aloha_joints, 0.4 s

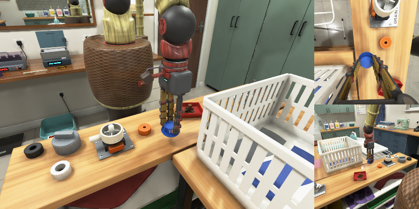R joints 20 26 35 86 0 32 -93, 576 -200 71, 0 0 -100, -95 30 0, 40. Torso joints 374. Camera 835 -527 391, -60 61 -52, 71 71 1
[0.353, 0.456, 0.612, 1.501, 0.006, 0.562, -1.627, 0.30, 0.374]

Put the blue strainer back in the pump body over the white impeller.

[0.419, 0.342, 0.573, 1.558, 0.005, 0.665, -1.692, 0.26, 0.374]
